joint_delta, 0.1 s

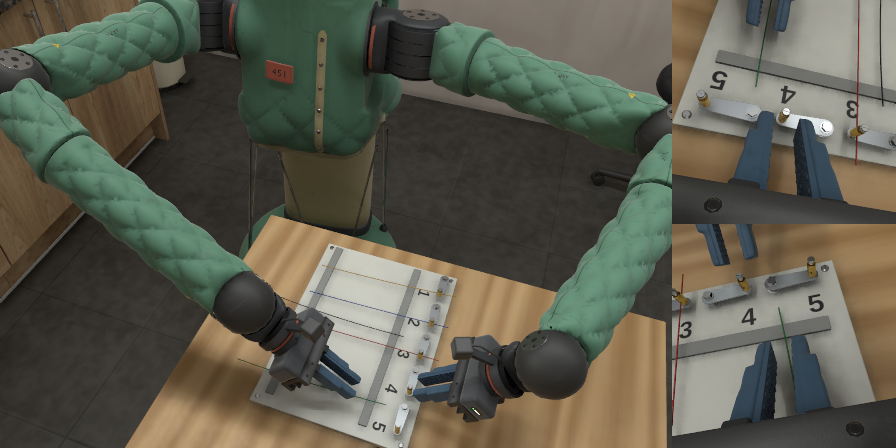R joints 106 14 -115 90 135 -23 144, 812 254 840, 8 76 -64, 99 -11 0, 14. L joints 101 63 -105 91 139 -72 100, 796 367 848, -9 -70 -71, -99 13 0, 18. Torso joints 457. Base. Camera 1289 333 1679, -68 -15 -71, -22 98 1

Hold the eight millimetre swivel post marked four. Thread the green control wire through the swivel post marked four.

R482501513490499484479500 L495497501506497510504500 B500500500
